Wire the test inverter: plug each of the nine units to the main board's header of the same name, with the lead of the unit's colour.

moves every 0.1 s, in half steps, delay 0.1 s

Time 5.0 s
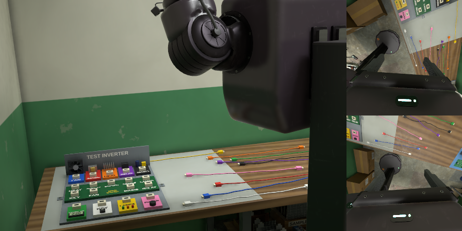C513 R600509576500600499585501553110e645444514 L510525546506600500516499599110e493441465

L499536493498442497500e472518517
L498536491496440498500e472518517
L500538490496438498500e472520517
L500540490496436498500e470522516
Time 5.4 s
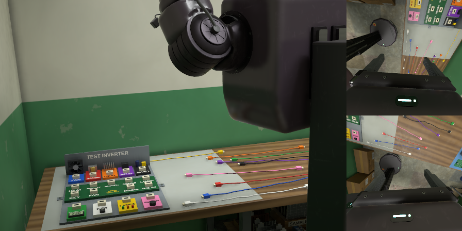C513 R600509576500600499585501553110e645444514 L510533546508600500472502596110e487444467

L500538490495436497500e470524516
L500538487495434497500e471524515
L500540484495432497500e470526514
L502538486496430498500e470526514
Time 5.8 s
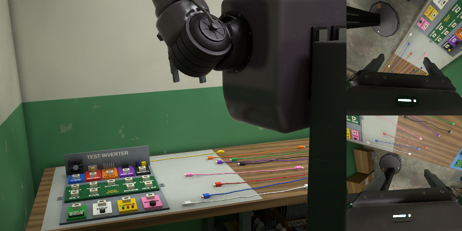C513 R600509576500600499585501553110e645444514 L510542544510600500429507570110e480449470

L500538484494430499500e471528515
L499538483493428498500e470530514
L499538483493428498500e470532511
L499536483493428498500e472532509
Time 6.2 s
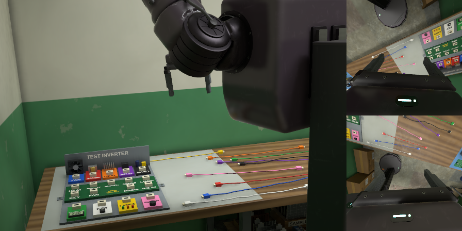C513 R600509576500600499585501553110e645444514 L510551541511599501403510522110e473455473

L498534481493428498500
L498534481494426499500
L500534480494426499500
L500532480496428498500
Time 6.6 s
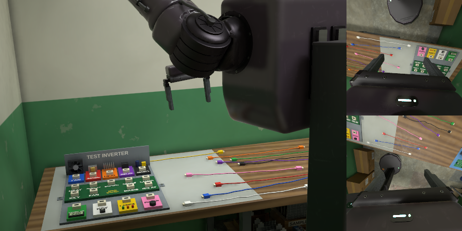C513 R600509576500600499585501553110e645444514 L510560538511599502406511466110e467462474

L497530480496428498500
L497528480496428498500
L497528480496430498500
L497528480495430497500
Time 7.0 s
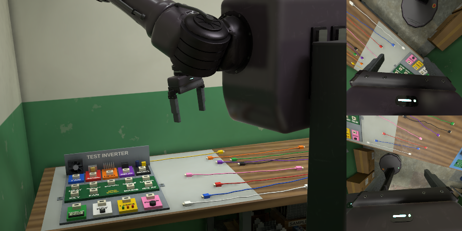C513 R600509576500600499585501553110e645444514 L510567534510599505439510421110e460470474

L497526480495430497500
L495524478496432498500e480536500
L495522481497434500500e480536500
L494522479498436497500e483534498
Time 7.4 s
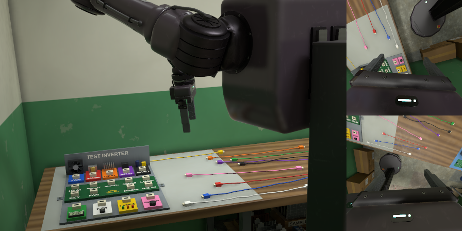C513 R600509576500600499585501553110e645444514 L509573530509599506488507401110e456477474

L495520481498438497500e481534495
L495518481499440498500e485532497
L495518481499442498500e486530496
L494516482499444496500e485530491
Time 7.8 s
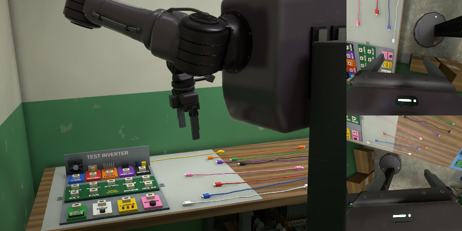C513 R600509576500600499585501553110e645444514 L508578527507599509536506407110e452484473

L494514482500448497500e485528491
L495514484500450497500
L495514484500452497500
L493510485500454497500
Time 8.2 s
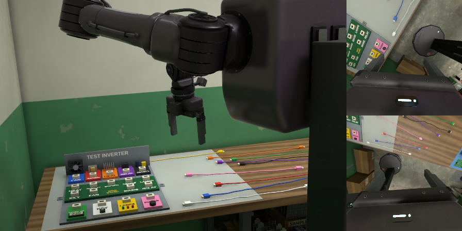C513 R600509576500600499585501553110e645444514 L507581523505599511571504429110e449490471

L494508487500458497500e492524493
L494510487500460497500e493524495
L494510487500464497500e492522493
L496506488502468499500e493518495
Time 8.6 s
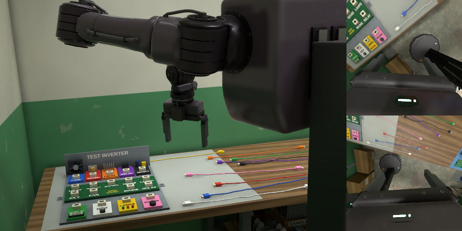C513 R600509576500600499585501553110e645444514 L505584521503599513590502457110e447495470

L496506488502470499500
L497506490502472499500
L498504491502476499500
L497502492500480497500
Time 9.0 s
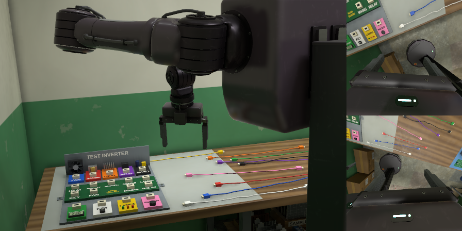C513 R600509576500600499585501553110e645444514 L505586519501599514598501480110e446498468

L497502492500484497500
L498502494502488499500e496514495
L498502494502492499500
L499500496500494500500
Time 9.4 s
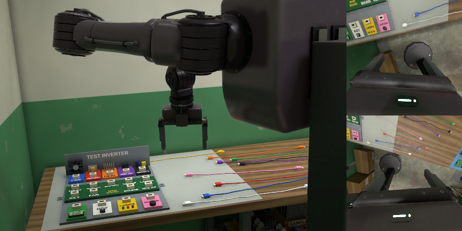C513 R600509576500600499585501553110e645444514 L504586518501599515600500493110e445500467

L500500497
hold
hold
hold
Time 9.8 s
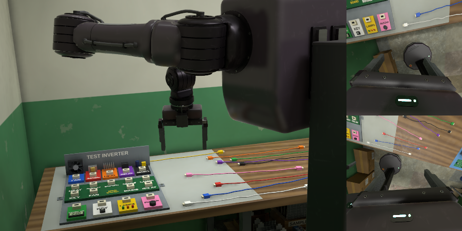C513 R600509576500600499585501553110e645444514 L504587518501599515600500496110e445501467

hold
hold
L499498496
L499496493
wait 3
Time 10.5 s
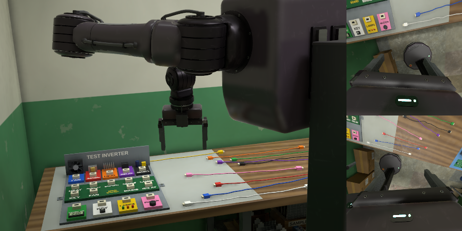C513 R600509576500600499585501553110e645444514 L504586517501599515600500495110e445501467

B499504505
B497515518
B493529534
B491537543
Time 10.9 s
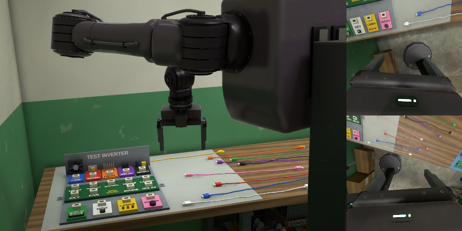C513 R597509576499600499583501555110e642444514 L502586515500599514600501498110e442501462

B492535540
B495524528
hold
B504497501
